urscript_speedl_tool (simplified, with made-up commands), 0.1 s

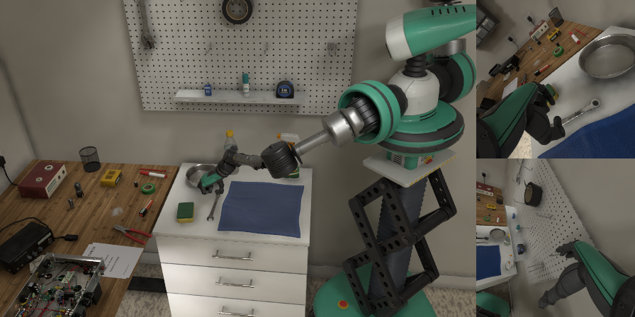R 357 419 1624, 0 100 0, -59 0 81, 96, tips 15 -12 123, 21 106 124, 4 106 125, -13 107 122, -28 104 102. L -169 1187 1501, 0 100 1, 99 0 -17, 14, tips 17 -26 107, 17 -68 108, 6 -44 74, -10 -40 66, -21 -39 60. Camera 1263, -3 56 83, 100 5 0

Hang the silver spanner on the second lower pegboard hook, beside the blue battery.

right: speedl(in_tool([0.000, 0.000, 0.000, 0.00, 0.00, 0.00]), a=5)
right: rq_move(0)
right: set_thumb([0.000, 0.000, 0.000])
right: set_index([0.000, 0.000, 0.000])
right: set_middle([0.000, 0.000, 0.000])
right: set_ring([0.000, 0.000, 0.000])
right: set_little([0.000, 0.000, 0.000])
left: speedl(in_tool([0.000, -0.001, 0.076, 0.00, 0.00, 0.00]), a=5)
left: rq_move(217)
left: set_thumb([0.000, 0.000, 0.000])
left: set_index([0.000, 0.000, 0.000])
left: set_middle([0.000, 0.000, 0.000])
left: set_ring([0.000, 0.000, 0.000])
left: set_little([0.000, 0.000, 0.000])
